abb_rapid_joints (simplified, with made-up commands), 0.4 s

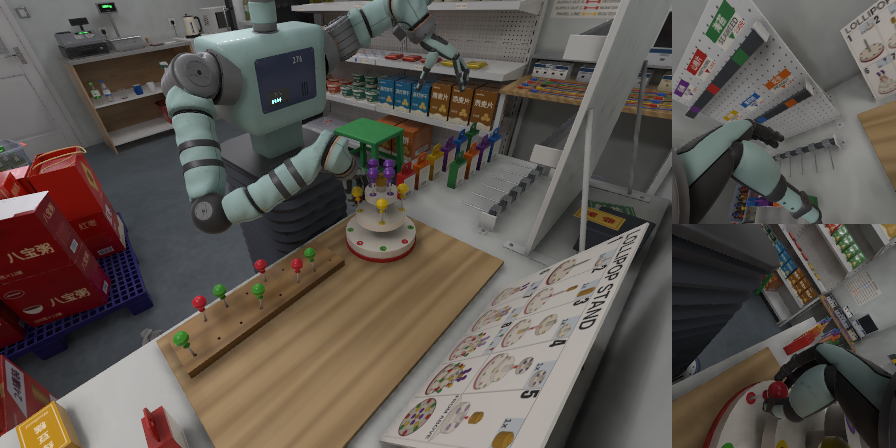R joints 36 28 -43 117 93 -95 -6, 335 -8 111, 8 2 -100, -20 98 1, 22, tips 13 20 105, 18 55 105, 3 55 106. L joints 111 74 -84 130 117 -115 147, 420 202 357, 0 0 -100, -87 -50 0, 81, tips 13 10 103, 18 -89 104, 3 -90 105. Torso joints 295. Base. Camera 838 -525 577, -60 52 -61, 69 72 -7
T_ROB_R: MoveAbsJ [36.0,28.3,-42.6,116.8,92.7,-95.3,-6.3], v10, fine, tool0;
T_ROB_R: g_MoveTo 22.3;
T_ROB_R: Set_thumb [13.4,20.4,104.7];
T_ROB_R: Set_index [18.2,55.3,104.9];
T_ROB_R: Set_middle [2.7,55.4,105.7];
T_ROB_L: MoveAbsJ [111.0,73.7,-84.0,130.2,117.4,-115.2,146.6], v10, fine, tool0;
T_ROB_L: g_MoveTo 80.6;
T_ROB_L: Set_thumb [12.7,10.3,103.3];
T_ROB_L: Set_index [17.8,-89.0,104.3];
T_ROB_L: Set_middle [3.4,-89.5,105.2];
Set_torso [295.2];
Set_base [0.0,0.0,0.0];

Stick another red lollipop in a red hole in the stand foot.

T_ROB_R: MoveAbsJ [36.3,28.6,-42.6,117.3,93.0,-95.4,-5.7], v10, fine, tool0;
T_ROB_R: g_MoveTo 40.4;
T_ROB_R: Set_thumb [13.4,12.2,104.7];
T_ROB_R: Set_index [18.3,65.1,105.8];
T_ROB_R: Set_middle [2.7,66.2,105.7];
